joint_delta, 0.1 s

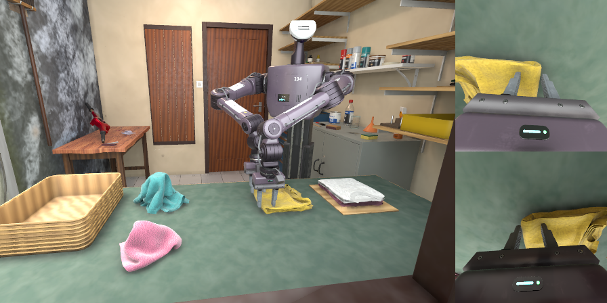R joints 76 15 -102 80 -61 -16 112, 502 7 31, 15 14 -98, -65 76 1, 41. L joints 83 3 -120 42 -64 22 -5, 595 86 32, -7 -6 -100, 65 -76 0, 44. Torso joints 776. Base. Camera 1344 387 453, -81 -52 -27, -54 84 0

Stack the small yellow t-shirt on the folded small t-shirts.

R498498499495503500497500 L496499499497502500499500 B500500500
